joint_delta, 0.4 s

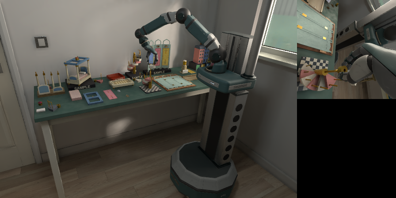R joints 51 43 77 95 156, 362 -374 1018, 18 17 -97, -85 53 -7, 18, tips 15 29 124, 21 62 125, 4 62 125. Torso joints 672. Base. Camera 1008 1030 1479, -37 -82 -45, -92 40 3

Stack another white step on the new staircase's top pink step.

R499506511479496485t501516495i499492498m500492497 B500500500
